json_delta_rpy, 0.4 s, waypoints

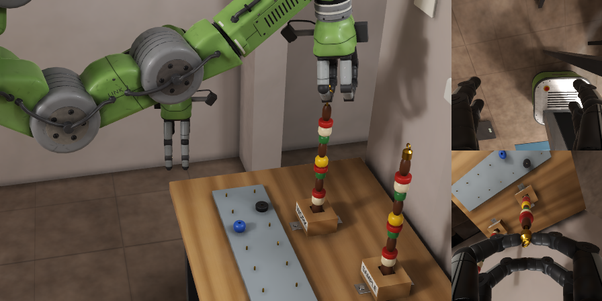R 668 -35 284, 16 -6 -99, 34 94 0, 9, tips 18 -12 130, 18 12 131, -18 5 129, -18 -5 129. L 383 271 4, 0 0 -100, -5 -100 0, 126, tips 18 74 147, 18 -74 147, -18 -74 147, -18 74 147. Base. Camera 384 -1052 843, 7 84 -54, 100 -8 0

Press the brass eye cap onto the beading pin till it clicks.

{"right": {"position": {"x": 0.7, "y": -0.2, "z": -10.4}, "grip": 0.00, "thumb": {"thumb_x": 0.3, "thumb_y": 19.1, "thumb_z": -13.1}, "index": {"index_x": 0.0, "index_y": -30.9, "index_z": -26.0}, "middle": {"middle_x": 0.0, "middle_y": -24.5, "middle_z": -21.2}, "ring": {"ring_x": 0.0, "ring_y": 24.7, "ring_z": -21.4}}, "left": {"position": {"x": 0.2, "y": 0.1, "z": -0.2}, "index": {"index_x": 0.0, "index_y": -0.1, "index_z": 0.0}, "middle": {"middle_x": 0.0, "middle_y": -0.1, "middle_z": 0.0}}, "base": {"forward": 0.0, "left": 0.1, "turn_left": 0.0}}
